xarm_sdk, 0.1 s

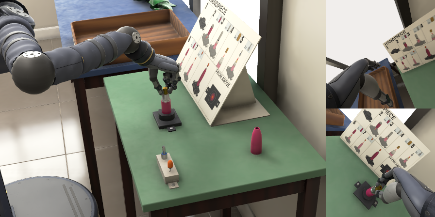R 451 -380 109, 4 1 -100, 100 8 4, 9, tips 14 33 124, 24 57 126, 6 58 125, -10 42 57, -22 42 52. L 508 -23 334, 0 0 -100, -100 0 0, 96, tips 15 12 123, 21 -106 124, 4 -106 125, -13 -107 122, -28 -104 102. Base. Camera -37 -1609 822, 31 80 -51, 92 -39 -6
right.set_servo_cartesian([451.3, -380.2, 109.4, 177.8, -0.6, 94.9])
right.set_gripper_position(80)
right.move_thumb(14.5, 33.4, 124.3)
right.move_index(23.8, 57.0, 125.8)
right.move_middle(6.2, 57.8, 125.3)
right.move_ring(-9.8, 42.2, 56.9)
right.move_little(-22.2, 41.6, 52.1)
left.set_servo_cartesian([507.9, -23.4, 333.7, 180.0, 0.0, -90.0])
left.set_gripper_position(850)
left.move_thumb(15.1, 12.0, 123.1)
left.move_index(21.1, -105.7, 124.2)
left.move_middle(4.0, -106.2, 125.3)
left.move_ring(-12.5, -106.9, 121.6)
left.move_little(-28.1, -104.4, 102.2)
base.move(0.0, 0.0, 0.0)

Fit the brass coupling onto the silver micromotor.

right.set_servo_cartesian([451.5, -380.2, 110.1, 177.8, -0.6, 94.8])
right.set_gripper_position(139)
right.move_thumb(14.5, 29.4, 124.3)
right.move_index(23.8, 61.0, 125.8)
right.move_middle(6.2, 61.8, 125.3)
right.move_ring(-9.8, 42.2, 56.5)
right.move_little(-21.9, 41.9, 52.3)
left.set_servo_cartesian([507.9, -23.4, 333.8, 180.0, 0.0, -90.0])
